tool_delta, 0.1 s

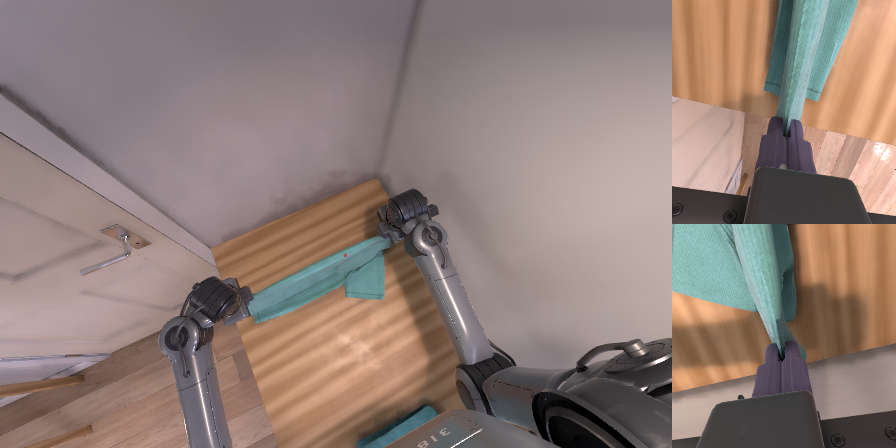R 143 803 286, -5 99 9, -43 -10 90, 4. L -242 803 96, -4 99 9, 43 10 -90, 4. Base. Camera 959, 0 93 36, 100 0 0

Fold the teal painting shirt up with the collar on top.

R500493508497500500496 L500507507502500500496
